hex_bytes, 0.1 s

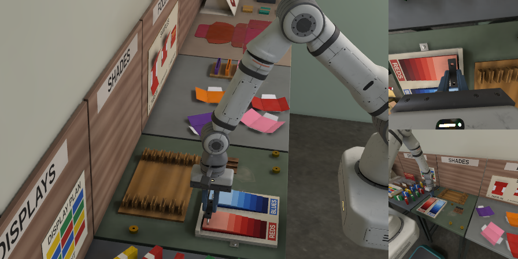R 95 999 1273, 0 100 0, -99 0 16, 17. Base. Camera 1067, 3 51 86, 100 -5 0

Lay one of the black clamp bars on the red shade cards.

80A7FE822800800800FFF800800800
